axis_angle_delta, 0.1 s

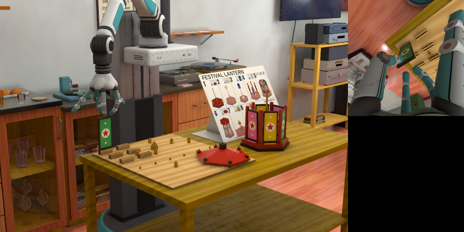R 393 -517 181, 0 0 -100, 100 0 0, 34, tips 0 -25 146, 111 -36 131, 15 20 147, -15 20 147, -113 -37 129. Base. Camera 1928 -1527 605, -73 65 -24, 67 75 0

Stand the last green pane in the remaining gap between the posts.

position: -0.1 0.0 -0.6; rotation: 0.07 0.18 -0.98 0.1; gripper: 2.7; thumb: 0.0 0.5 0.0; index: 0.2 -0.1 -0.2; middle: -0.3 -0.4 0.0; ring: 0.3 -0.4 0.0; little: 0.0 0.0 0.0
base: 0.0 0.0 0.0
